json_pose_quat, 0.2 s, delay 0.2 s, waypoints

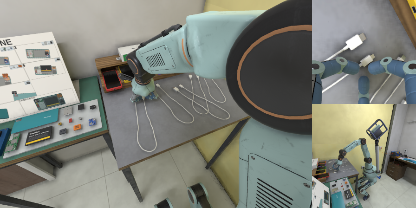R 548 57 24, 36 -6 -93, 32 -93 19, 17, tips 0 -17 132, 14 8 132, -14 8 132. Base. Head -22 47. Camera 96 180 466, 63 -26 -73, -38 -92 0
{"arm": {"position": [0.548, 0.057, 0.024], "rotation": [0.065, 0.966, 0.176, 0.177], "gripper": 0.017, "thumb": [0.000, -0.017, 0.132], "index": [0.014, 0.008, 0.132], "middle": [-0.014, 0.008, 0.132]}, "base": [0.000, 0.000, 0.000], "head": [-0.391, 0.817]}

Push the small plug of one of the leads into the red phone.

{"arm": {"position": [0.551, 0.057, 0.004], "rotation": [0.062, 0.965, 0.180, 0.181], "thumb": [0.000, -0.016, 0.132]}, "head": [-0.390, 0.808]}
